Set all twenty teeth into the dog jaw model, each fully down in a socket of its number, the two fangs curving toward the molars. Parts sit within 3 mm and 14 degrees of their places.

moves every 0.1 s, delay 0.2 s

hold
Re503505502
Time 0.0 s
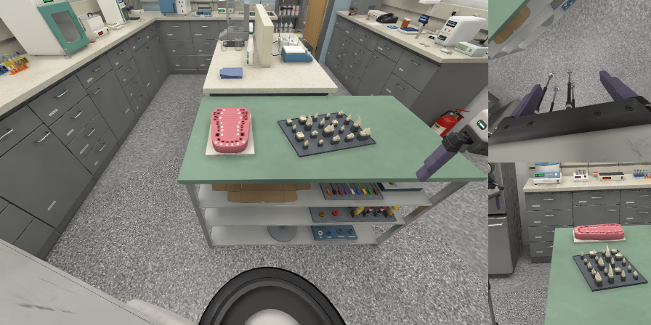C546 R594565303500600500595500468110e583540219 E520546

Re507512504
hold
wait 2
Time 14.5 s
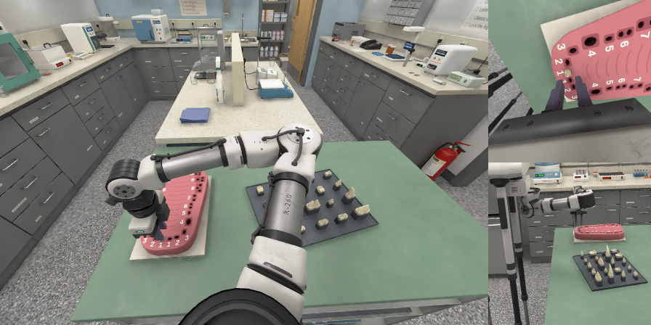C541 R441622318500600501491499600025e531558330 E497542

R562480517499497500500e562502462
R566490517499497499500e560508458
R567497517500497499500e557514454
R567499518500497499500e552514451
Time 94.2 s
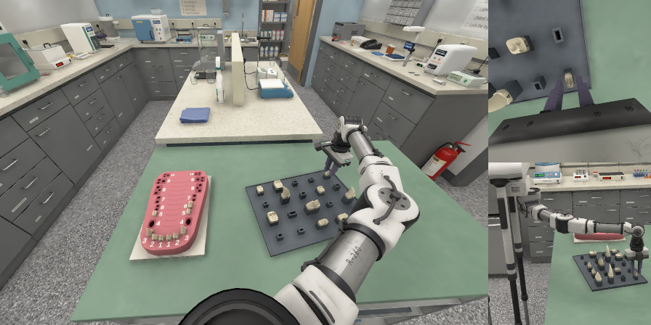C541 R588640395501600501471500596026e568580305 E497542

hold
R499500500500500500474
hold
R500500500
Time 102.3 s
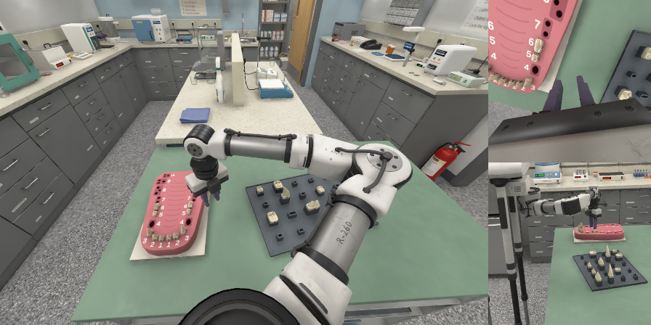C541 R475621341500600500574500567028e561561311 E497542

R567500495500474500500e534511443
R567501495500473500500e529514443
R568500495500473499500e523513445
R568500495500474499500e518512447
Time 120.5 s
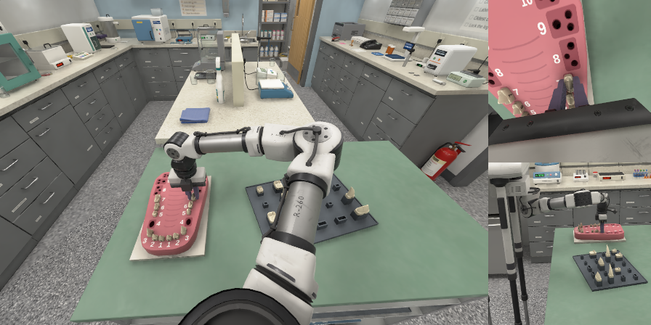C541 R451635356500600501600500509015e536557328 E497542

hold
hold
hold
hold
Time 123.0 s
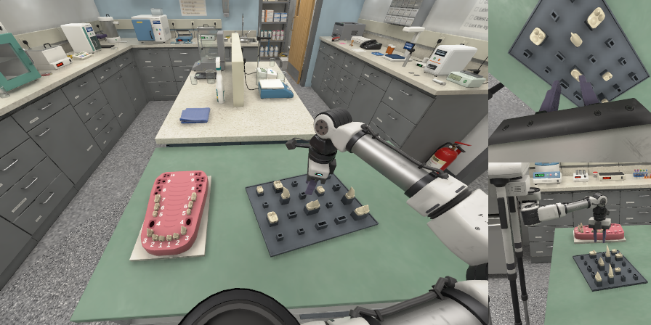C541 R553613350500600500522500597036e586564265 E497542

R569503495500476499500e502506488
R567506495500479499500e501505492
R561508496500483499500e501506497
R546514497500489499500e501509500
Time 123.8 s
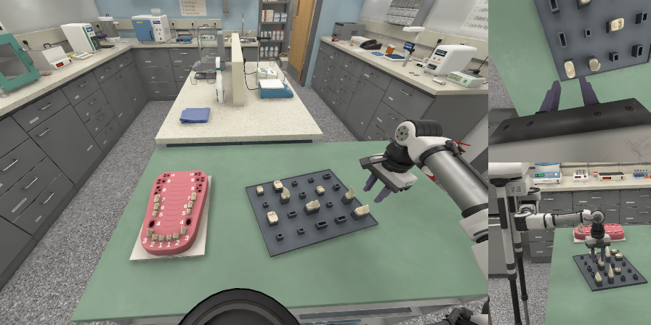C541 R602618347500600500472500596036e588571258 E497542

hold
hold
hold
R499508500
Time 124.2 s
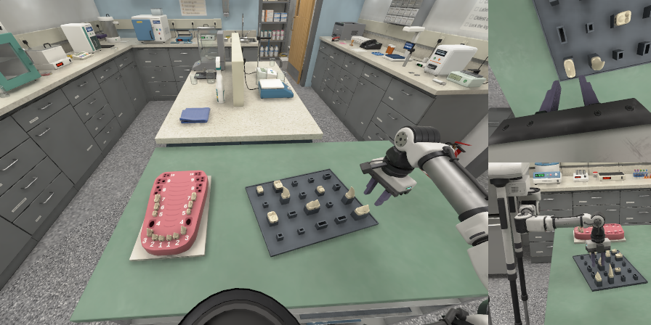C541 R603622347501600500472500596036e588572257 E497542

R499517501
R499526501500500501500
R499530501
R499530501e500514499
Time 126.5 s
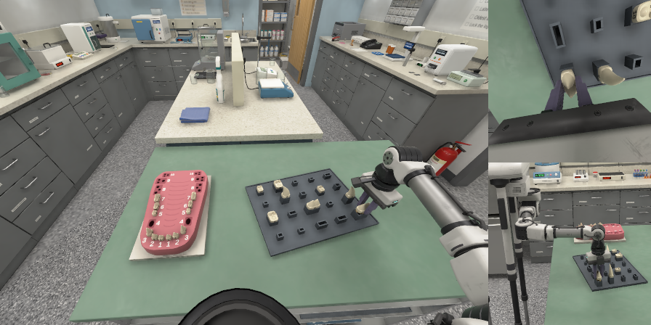C541 R602635348500600500472500596023e589579257 E497542

R463458504499494500500
R446470506500490500500
R435481507500486500500e499491508
R429491508500484501500e498492515
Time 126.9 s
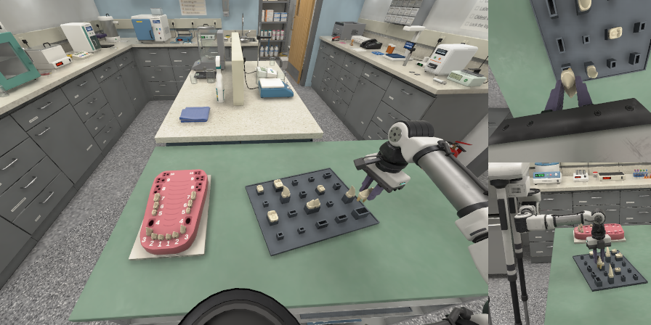C541 R595616348501600501468500595023e588569258 E497542

R429496508499484501500e497493520
R429501508499485501500e496499524
R428500508500484500500e495499527
R428500508500484501500e492499534
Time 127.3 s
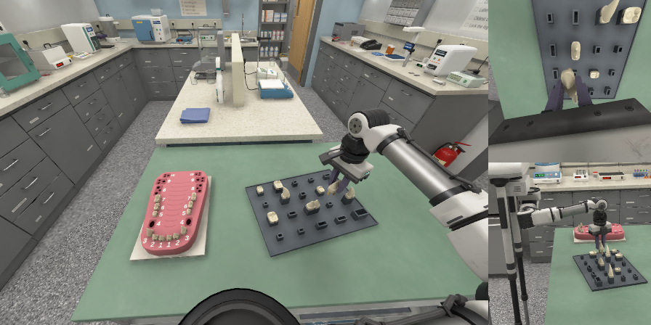C541 R567613351501600500449500586023e587567263 E497542

R428500508500484501500e490498537
R429500508500485501500e487497540
R429500508500485500500e483496544
R429500508500484500500e478497548
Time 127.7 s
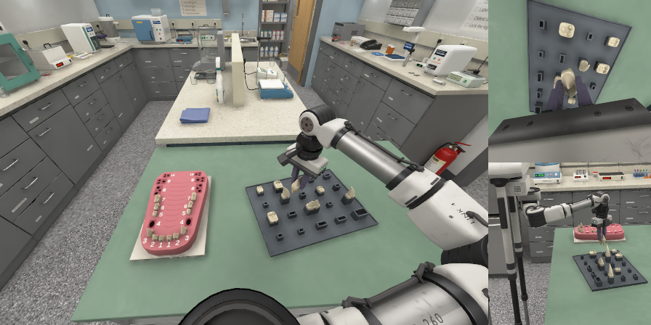C541 R534613354500600500429500571023e582566280 E497542

R429500508500484500500e474497549
R429500508500484501500e469496549
R429500508500484501500e465497549
R429500508500484501500e460497548
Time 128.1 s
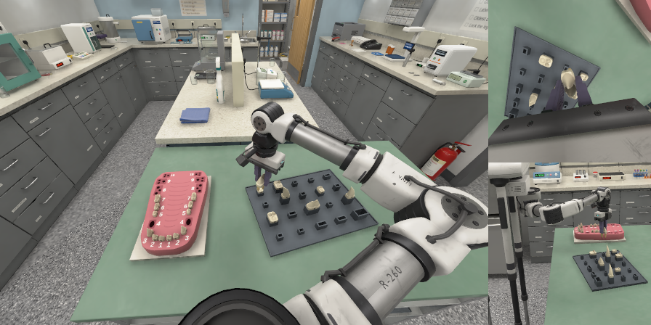C541 R505613357501600500415501553023e572564300 E497542

R429500508500485500500e455498547
R429500508500485500500e451498544
R429500508500484500500e448498540
R429500508501484501500e444499536
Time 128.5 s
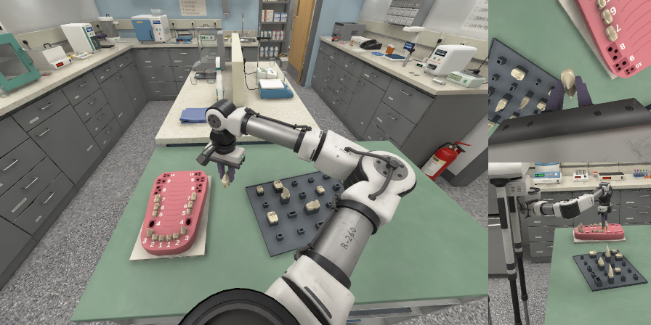C541 R476613359501600500406501533023e553563319 E497542

R429500508501485501500e441500532
R429501508500485501500e438501528
R430503508500485500500e437502523
R432508508501486500500e437505518
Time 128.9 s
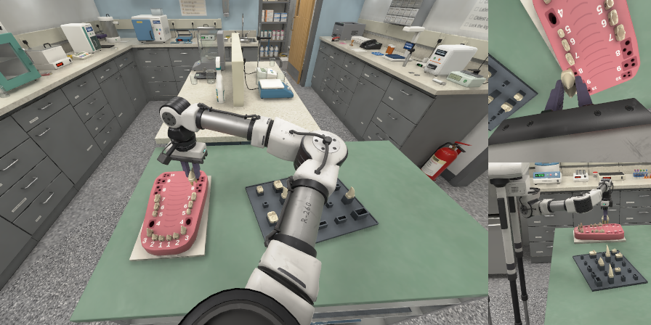C541 R447612362500600500401500512023e528563332 E497542

R437514508501489500500e440509513
R453521506501493501500e456511508
R471524504
R489521503
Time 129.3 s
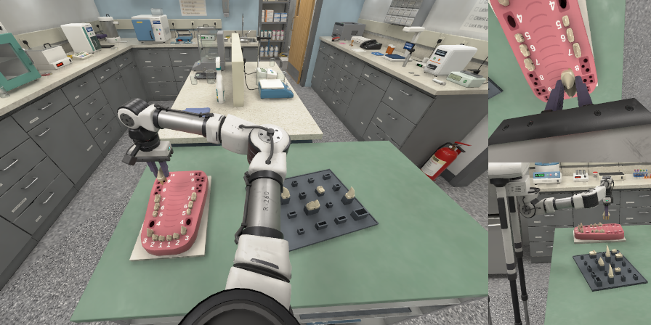C541 R420617364501600500400501494023e504566338 E497542

R497516501
R501508501500500500500
hold
hold
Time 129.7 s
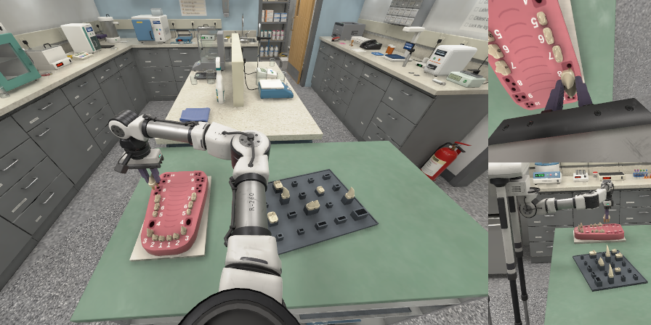C541 R414624364500600501400500492023e502569338 E497542

R500500500
R500501500
R500508500
R501515499
R501519499
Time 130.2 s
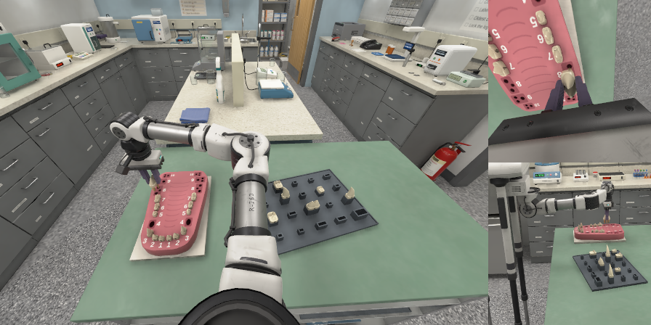C541 R415626365500600500400500492023e502570338 E497542

R500518500500500501500e503506500
R500517500
R500515500
R500509500
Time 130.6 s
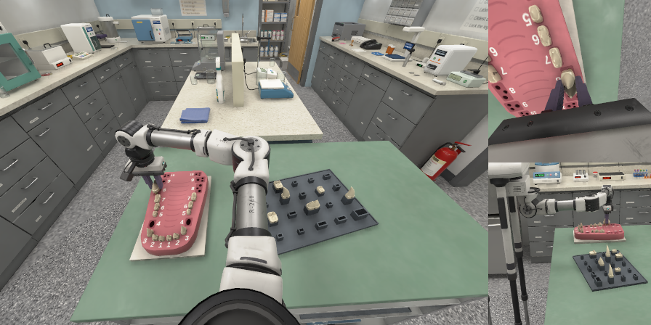C541 R415632364500600500400500492023e502573338 E497542

hold
R500502500
hold
R500502500500499500510
R500502500500499500508
hold
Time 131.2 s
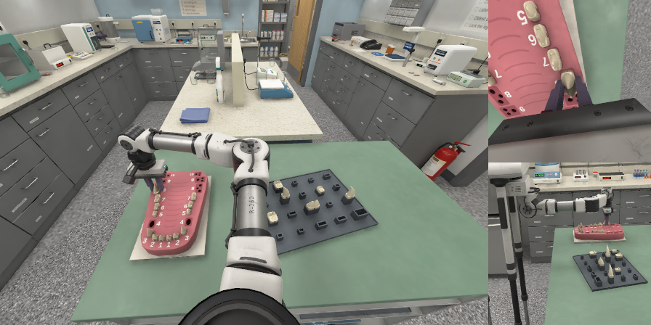C541 R415635364499600500400499492023e503575339 E497542

hold
hold
hold
hold
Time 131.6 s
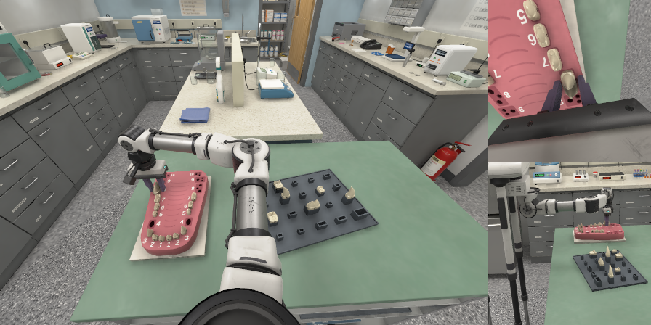C541 R415636364499600500400499491031e503575338 E497542

hold
R500489500
R501478500
R503469500500501500500
R509469499500502500505e508482498
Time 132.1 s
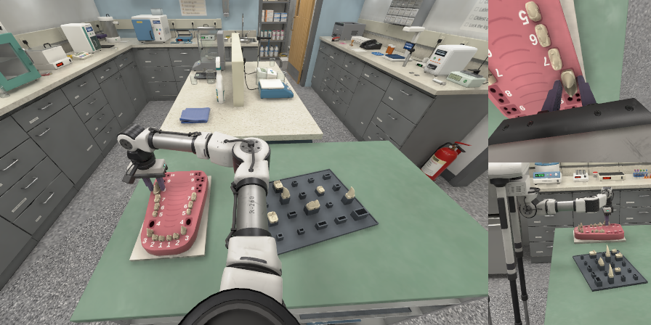C541 R415631364499600500400499491031e503573338 E497542

R526474498500505500500e525484496
R546481496500509500500e542487493
R562489494499514500500e557493488
R569494492499518500500e564495482
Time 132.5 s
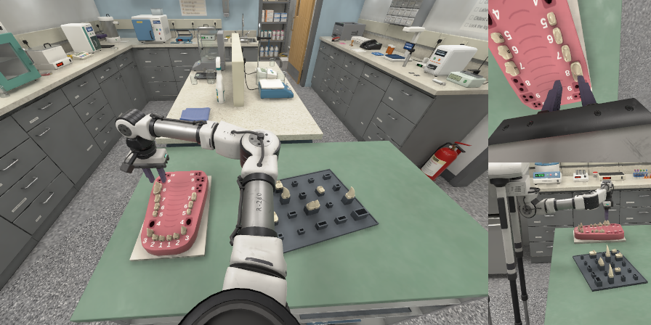C541 R422622364499600501400499496031e507568338 E497542

R571497492499521500500e564498477
R571499492500521499500e562498472
R572500492500521499500e560498467
R572500492499521500500e557499463
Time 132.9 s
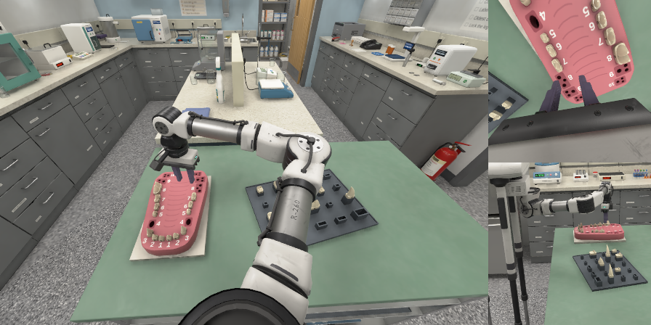C541 R450619362499600500402499522036e532565331 E497542

R572500493499521500500e554501459
R572501493499521500500e549501456
R572501492499521499500e545501453
R571500492499521499500e540501452
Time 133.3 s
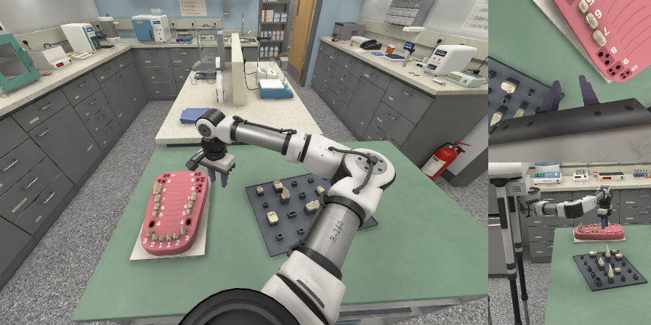C541 R479619359499600501413499549036e556565317 E497542

R571500492500521499500e535501451
R571500493500521500500e531502450
R571500493500521500500e526502451
R571500493500521500500e521501453
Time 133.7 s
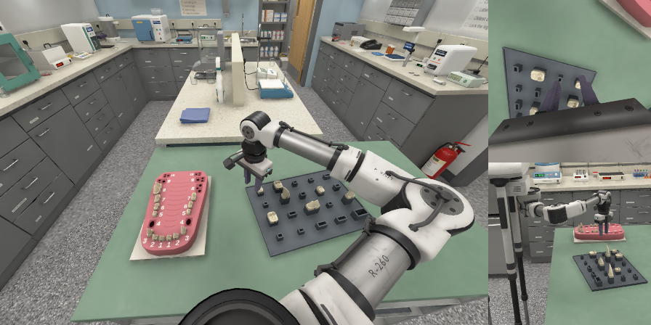C541 R508619357500600501431499573036e574566297 E497542

R571501493500521499500e517502456
R570503493500520499500e513502460
R567506494500517499500e510504465
R560510495500514500500e507506473
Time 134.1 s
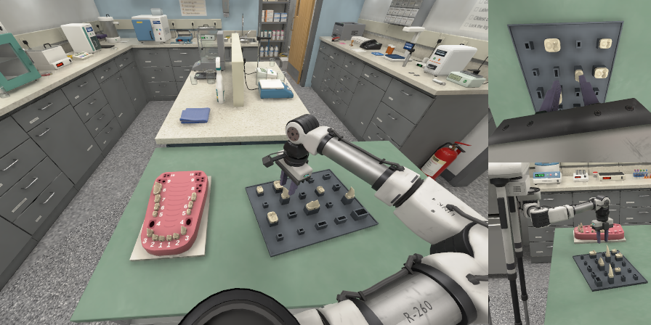C541 R541620354500600501459499591036e585567274 E497542

R542517496500508500500e505509481
R524521497500504500500
R510520499
R503515500
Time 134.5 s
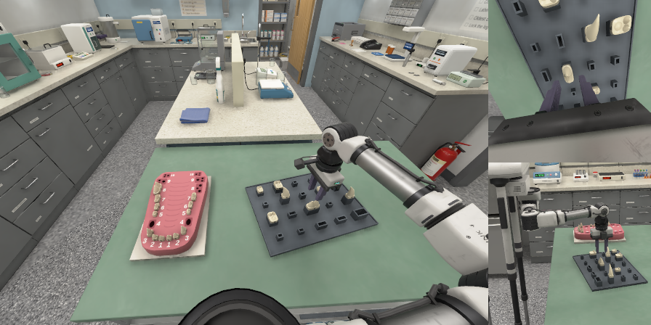C541 R559625353499600501471499596036e587570266 E497542

R500508500
hold
hold
hold
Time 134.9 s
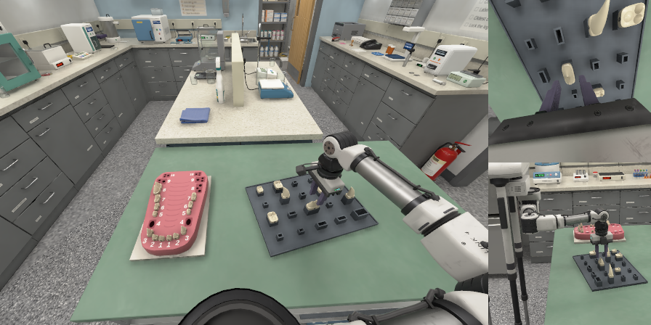C541 R561630352500600501472499596036e587573265 E497542

R500507500500499499500
R500515499
R499521499
R499521499e500509501
R500518499e501505502
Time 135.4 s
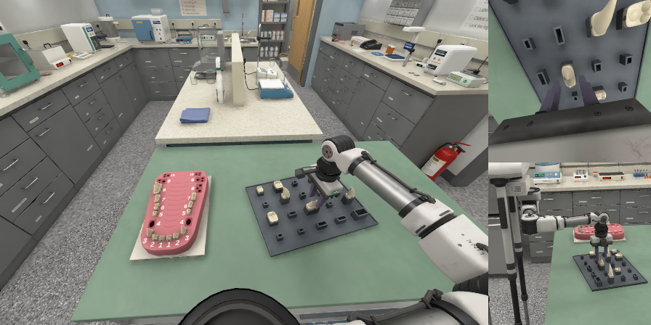C541 R561634352501600501471499596036e587575265 E497542

R500511500e501504501
R500506500e501502502
Re500500500
hold
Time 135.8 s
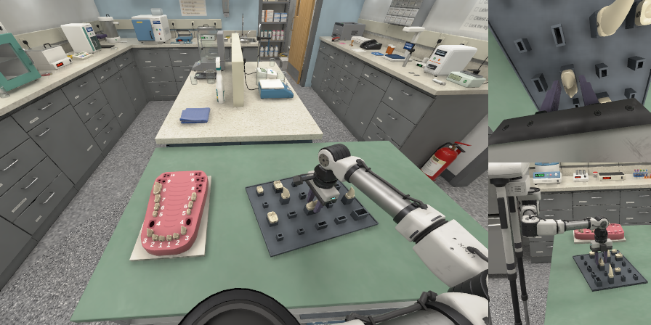C541 R560640352501600501471500596036e588578265 E497542

R500499500500500500464
hold
hold
hold
hold
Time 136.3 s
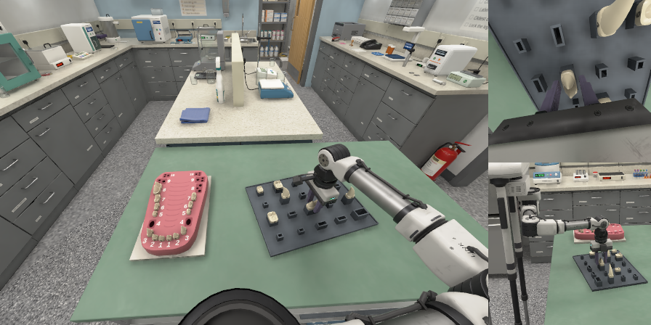C541 R560640352501600501471500596036e587577265 E497542

hold
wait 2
R500491500
R500479500
R500463500499501499500
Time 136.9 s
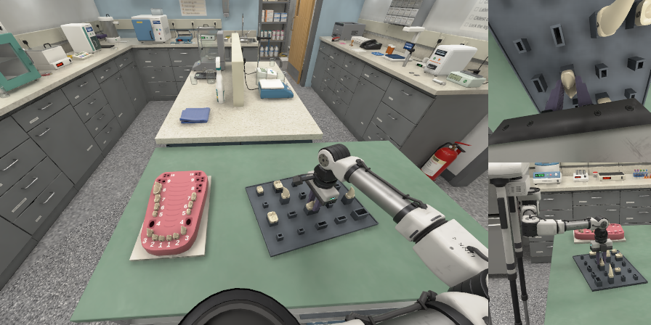C541 R560640352501600501471500596023e587577265 E497542

R496453500499503500500
R482448503500512500500e496471508
R466450506500521500500e493468516
R450461509500528500500e490472526
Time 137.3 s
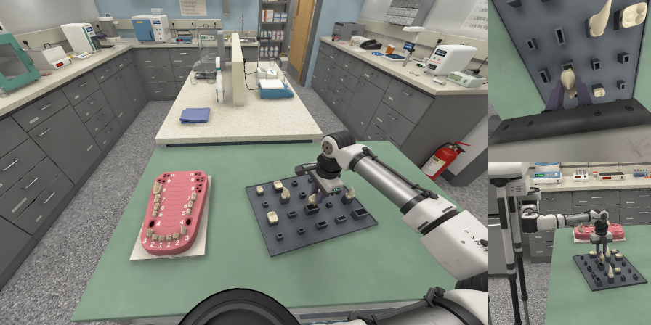C541 R560627352501600500473500596023e587571265 E497542

R440475510499531501500e487477533
R434488511500532501500e485481536
R432494511500532501500e481483540
R432498511500532500500e478485542
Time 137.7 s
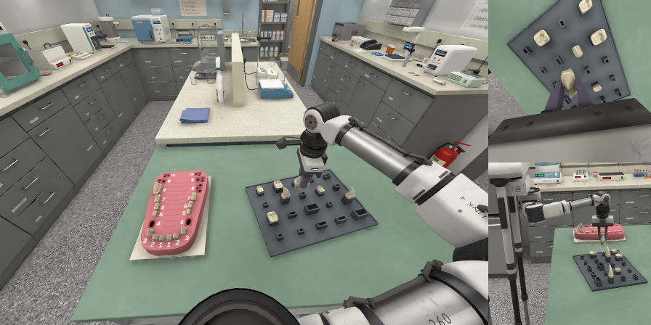C541 R541611355501600500508500600023e583560274 E497542

R431500511500532501500e474485544
R431501511500532501500e470485544
R432500511500533501500e466486544
R432500512500533500500e462488543
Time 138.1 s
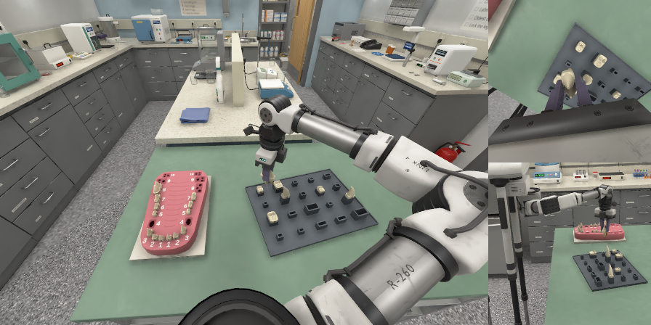C541 R510609359501600500555500583023e571551296 E497542

R432500512500532500500e461502545
R432503512501532500500
R433506511501532501500
R436513510500530501500
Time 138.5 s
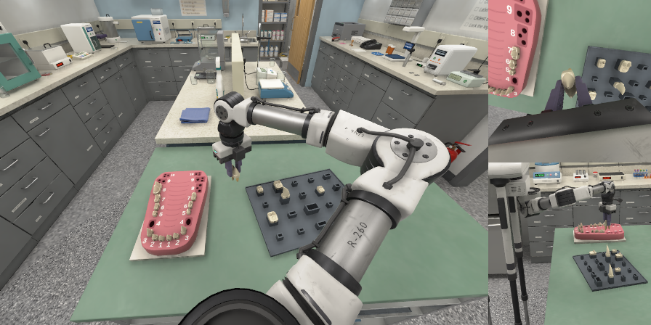C541 R485609363501600500583500555023e558549310 E497542

R443520509500526501500e456504530
R460527507500517500500e468507521
R479528504501509500500e483510512
R493523501e495511506
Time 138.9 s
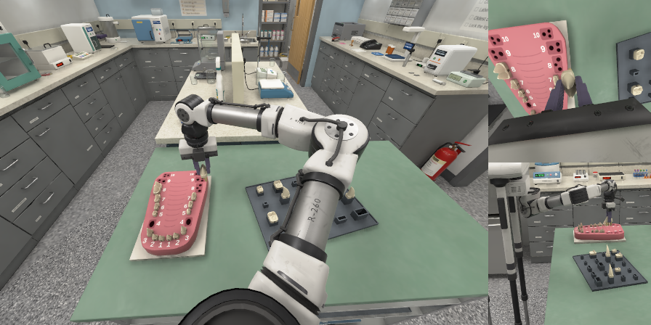C541 R459614367500600499599500517023e540551324 E497542

R499515500e500507502
R500508500
hold
hold
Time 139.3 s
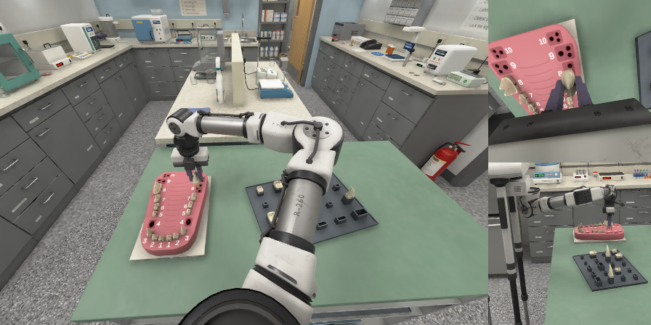C541 R453624367500600500600500509023e535555328 E497542

hold
R500506501
R500513501
R500516501
R500514500
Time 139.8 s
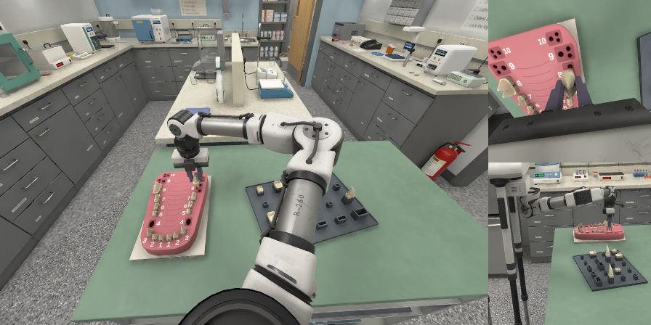C541 R453625368500600500600500509023e535555328 E497542

R500514500
R500514500
R500512500e499502501
R500510500
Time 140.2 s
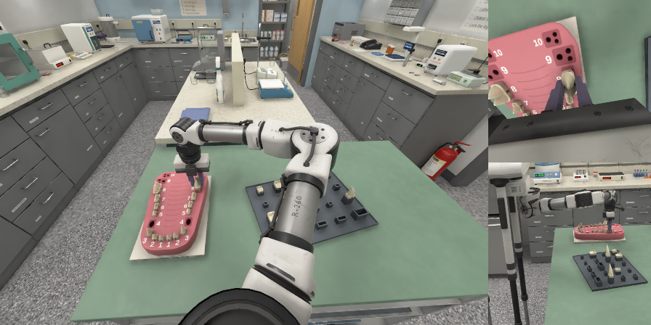C541 R453631368500600500600500509023e535559329 E497542

R500506500
hold
hold
R500502500500501500510
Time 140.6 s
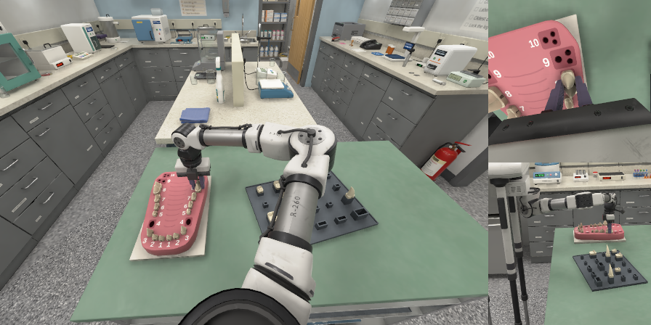C541 R453635368500600500600500509023e534560330 E497542

R500502500500501500508
hold
hold
hold
hold
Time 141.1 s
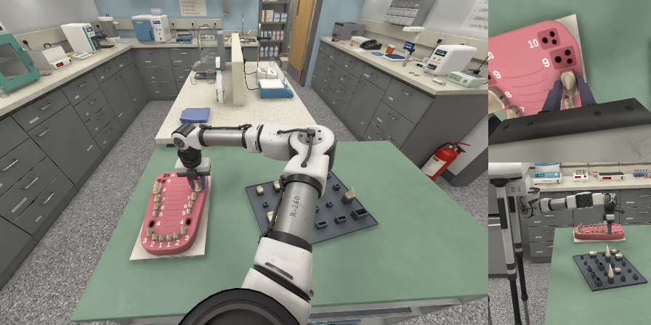C541 R453635368500600500600500508031e534560329 E497542

hold
hold
R500490500
R501479500500499500500
R505471498500498500500
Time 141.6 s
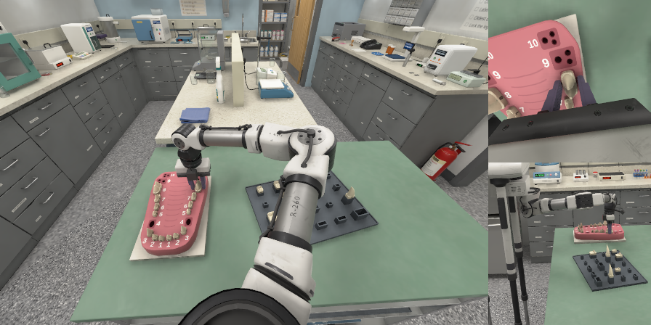C541 R453635368500600500600500508031e534560329 E497542

R510471496500495500519
R523477491500486500500e522488485
R537485485500476500500e533493479
R545491482499469500500e540497474
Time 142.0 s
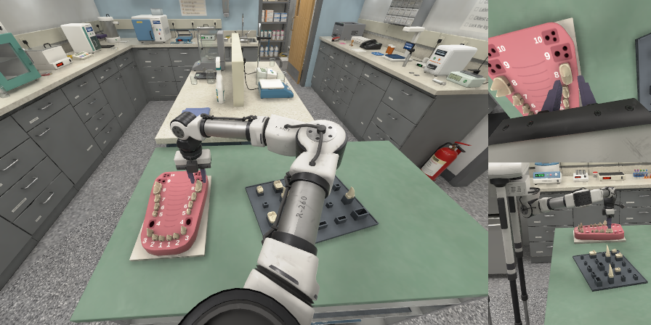C541 R456624367500600501599500513031e537556327 E497542

R546495481499466500500e540502472
R545497481499465500500e539504470
R545499481500465500500e537506468
R546499481500466500500
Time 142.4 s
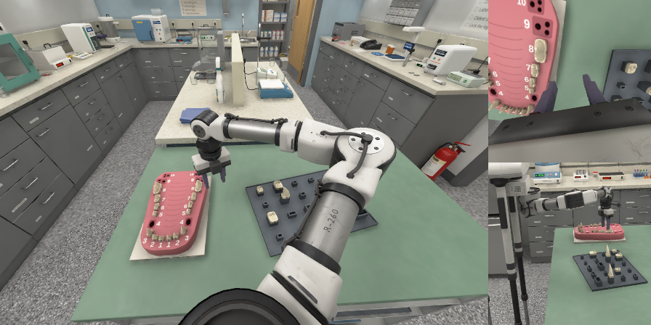C541 R474621360500600500584500554050e552554318 E497542

R546500481500466499500
R546501481500465499500
R545502481500465499500e529509461
R545504481499466500500e527510459
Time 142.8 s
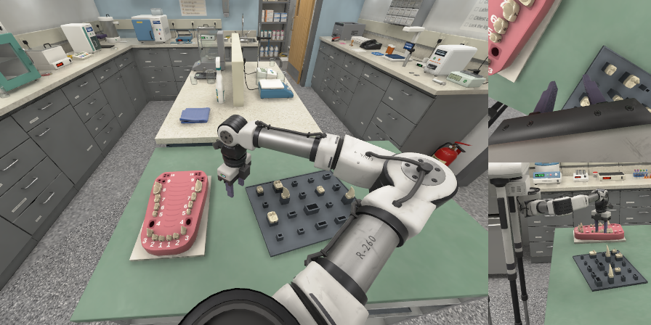C541 R493620353500600501549499587050e567558304 E497542

R545506482499466500500e524510458
R544512482500465500500e522514457
R541518483500467499500
R530524488500476499500
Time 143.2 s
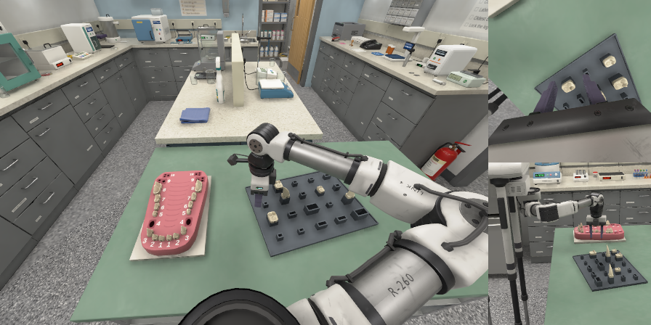C541 R512622345500600500502500600050e579562287 E497542

R518527493500485500500
R508523497500493500500
R503516498
R500508500
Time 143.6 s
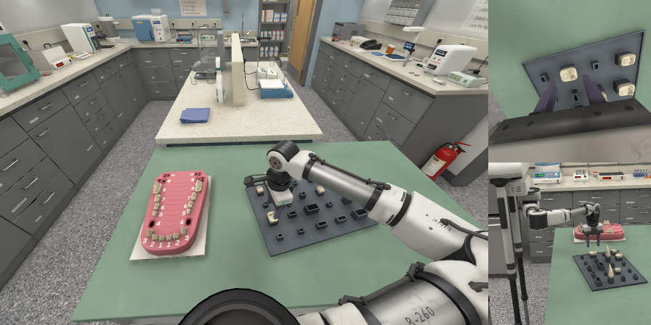C541 R523632341500600500472500596050e585569275 E497542

hold
hold
hold
R499508500
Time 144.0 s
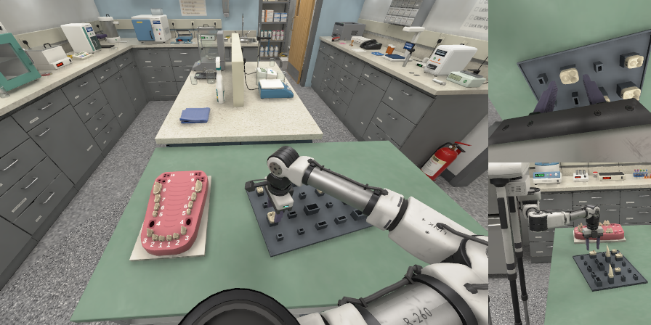C541 R523635341501600500471500596050e585572274 E497542

R499516500500501500500
R499519500
R500514500e500505501
R500507500
hold
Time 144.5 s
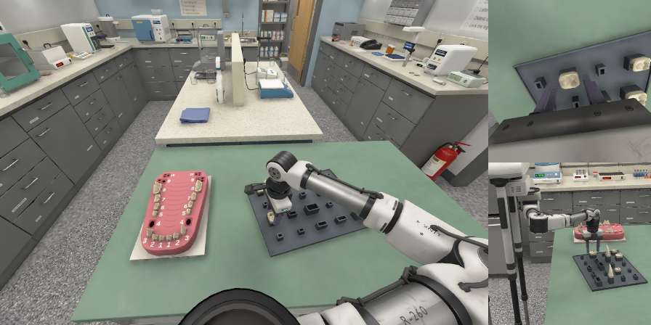C541 R523641341501600500472500596050e585575275 E497542

hold
R500500500500500500460
R500500500500500500460
R500500500500500500460
R500500500500500500460
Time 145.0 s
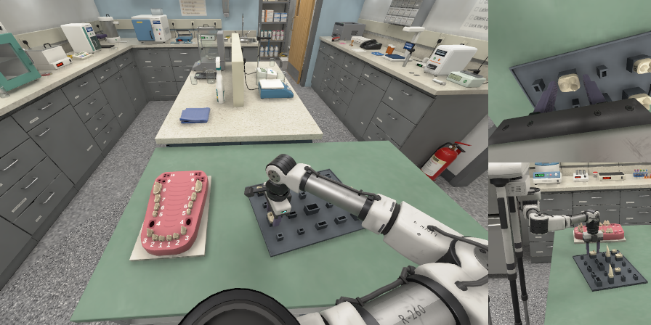C541 R523642341501600500472500596050e585575275 E497542

R500500500500500500490
R500500500500500500490
R500500500500500500490
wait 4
R500491500
R500479500
R499463501500502500500e499480499
